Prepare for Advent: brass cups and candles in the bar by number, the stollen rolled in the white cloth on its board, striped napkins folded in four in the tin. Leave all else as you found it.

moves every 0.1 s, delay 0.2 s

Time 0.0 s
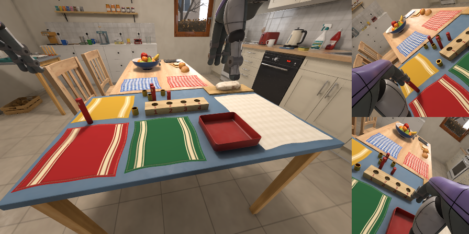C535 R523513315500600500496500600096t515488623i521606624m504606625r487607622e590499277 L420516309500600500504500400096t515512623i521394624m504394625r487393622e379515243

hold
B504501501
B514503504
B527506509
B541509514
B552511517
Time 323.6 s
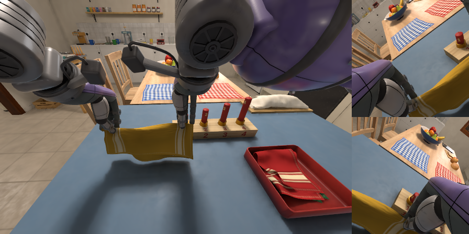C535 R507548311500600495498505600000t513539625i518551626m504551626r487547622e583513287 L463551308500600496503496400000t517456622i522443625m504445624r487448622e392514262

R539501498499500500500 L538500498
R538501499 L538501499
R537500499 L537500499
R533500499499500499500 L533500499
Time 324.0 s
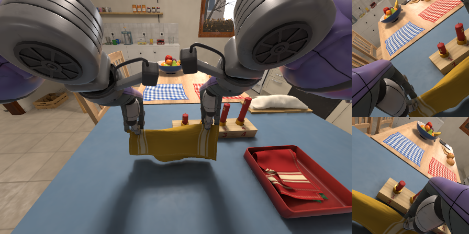C535 R523549311500600494498506600000t513539625i518551626m504551626r487547622e597517279 L479552307500600495503495400000t517456622i522443625m504445624r487448622e405509273

R528500499 L528500499
R521500499 L521500499499500499500
R516500499 L516500499
R510500500 L510500500e511495503
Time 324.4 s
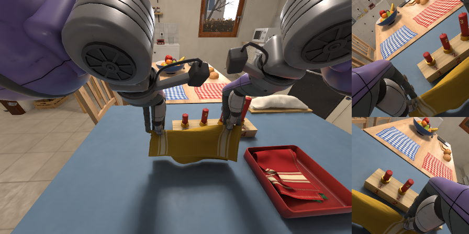C535 R535549310500600493498507600000t513539625i518551626m504551626r487547622e606520271 L491552307500600494503494400000t517456622i522443625m504445624r487448622e416507279

R505500500 L505500500
hold
hold
hold
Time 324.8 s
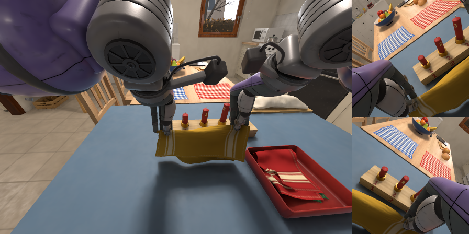C535 R538549310501600493498507600000t513539625i518551626m504551626r487547622e608520269 L494552307501600494503494400000t517456622i522443625m504445624r487448622e418506280

hold
B498500500
B488501500
B472502500
B456503500
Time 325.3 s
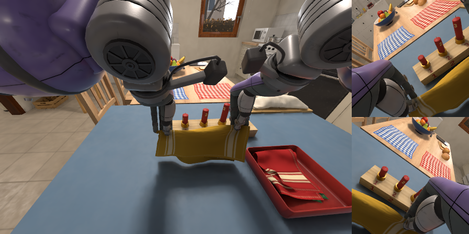C535 R538549310501600493498507600000t513539625i518551626m504551626r487547622e608520267 L494552307501600494503494400000t517456622i522443625m504445624r487448622e418506279

B448503500
B446503499
L500500500500500501500 B454502499
B469502500
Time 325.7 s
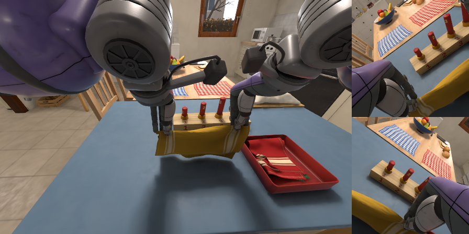C535 R538548305501600493498507600000t513539625i518551626m504551626r487547622e609520261 L494551302501600494503494400000t517456622i522443625m504445624r487448622e419506273

B486501500
hold
hold
hold
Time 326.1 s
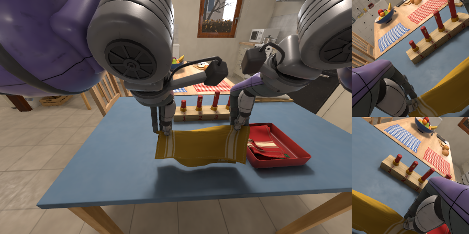C535 R538552312501600494498506600000t513539625i518551626m504551626r487547622e608524271 L494555309500600494502494400000t517456622i522443625m504445624r487448622e419509283

hold
hold
hold
hold
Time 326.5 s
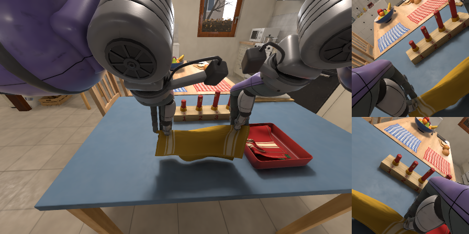C535 R538552312501600493498507600000t513539625i518551626m504551626r487547622e608524270 L494555309500600494502494400000t517456622i522443625m504445624r487448622e419509283

hold
hold
hold
hold
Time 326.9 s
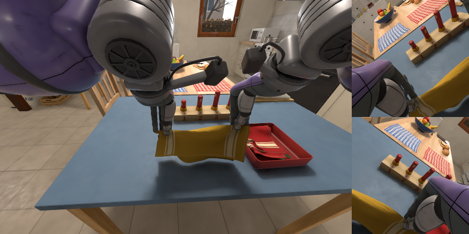C535 R538552312501600493498507600000t513539625i518551626m504551626r487547622e608524270 L494555309500600494502494400000t517456622i522443625m504445624r487448622e419509283

hold
hold
hold
hold
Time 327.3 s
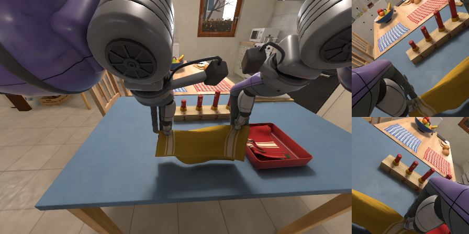C535 R538552312501600493498507600000t513539625i518551626m504551626r487547622e608524270 L494555309500600494502494400000t517456622i522443625m504445624r487448622e419509283

hold
hold
hold
hold
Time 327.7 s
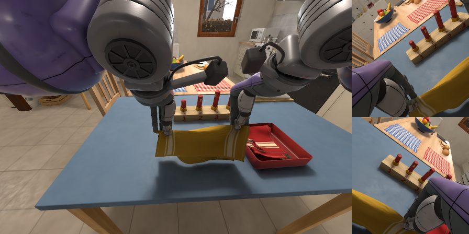C535 R538552312501600493498507600000t513539625i518551626m504551626r487547622e608524270 L494555309500600494502494400000t517456622i522443625m504445624r487448622e419509283

hold
hold
hold
R500503501 L500503500
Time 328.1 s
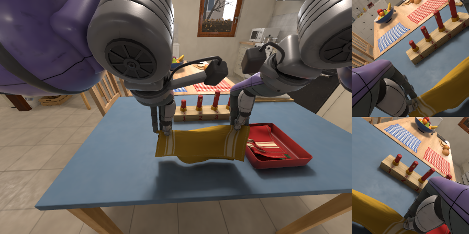C535 R538552312501600493498507600000t513539625i518551626m504551626r487547622e608524270 L494555309500600494502494400000t517456622i522443625m504445624r487448622e419509283

R500506501499500500500 L500506501499500500500
R500510502 L500510502
R500513504498499500500 L500512504498499500500
R500514508497499500500 L500513507497499500500
